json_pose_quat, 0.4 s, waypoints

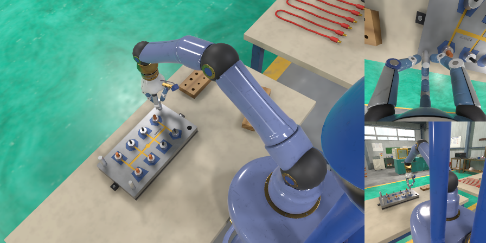R 637 -31 934, -2 1 -100, 25 97 0, 21, tips 0 -18 146, 17 10 147, -15 9 147. Base. Camera -5 428 1965, 41 -36 -84, -76 -64 -10
{"arm": {"position": [0.637, -0.031, 0.934], "rotation": [0.013, -0.127, -0.992, -0.003], "gripper": 0.021, "thumb": [0.000, -0.018, 0.146], "index": [0.017, 0.010, 0.147], "middle": [-0.015, 0.009, 0.147]}, "base": [0.000, 0.000, 0.000]}

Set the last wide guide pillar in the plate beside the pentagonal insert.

{"arm": {"position": [0.624, -0.041, 0.974], "rotation": [0.009, -0.127, -0.992, 0.000], "gripper": 0.040, "thumb": [0.000, -0.028, 0.146], "index": [0.025, 0.014, 0.147], "middle": [-0.024, 0.014, 0.147]}, "base": [0.000, 0.000, 0.001]}
